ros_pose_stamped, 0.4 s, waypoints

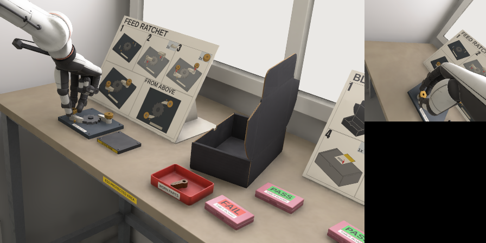R 698 11 51, -1 1 -100, 90 43 -1, 16, tips 20 47 176, 34 85 178, 8 84 178, -15 61 79, -31 60 72. Camera -79 -1116 625, 68 61 -41, 69 -72 7
pose: {position: {x: 0.6979, y: 0.0114, z: 0.0513}, orientation: {x: -0.535, y: -0.845, z: 0.000, w: 0.006}}
gripper: {position: 0.0161}
thumb: {thumb_x: 0.0204, thumb_y: 0.0472, thumb_z: 0.1762}
index: {index_x: 0.0337, index_y: 0.0852, index_z: 0.1777}
middle: {middle_x: 0.0082, middle_y: 0.0840, middle_z: 0.1777}
ring: {ring_x: -0.0147, ring_y: 0.0613, ring_z: 0.0794}
little: {little_x: -0.0313, little_y: 0.0596, little_z: 0.0722}

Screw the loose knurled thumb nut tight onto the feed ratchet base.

pose: {position: {x: 0.6975, y: 0.0118, z: 0.0521}, orientation: {x: -0.659, y: -0.752, z: 0.001, w: -0.001}}
gripper: {position: 0.0013}
thumb: {thumb_x: 0.0231, thumb_y: 0.0617, thumb_z: 0.1725}
index: {index_x: 0.0324, index_y: 0.0786, index_z: 0.1757}
middle: {middle_x: 0.0080, middle_y: 0.0771, middle_z: 0.1749}
ring: {ring_x: -0.0150, ring_y: 0.0618, ring_z: 0.0790}
little: {little_x: -0.0306, little_y: 0.0595, little_z: 0.0723}
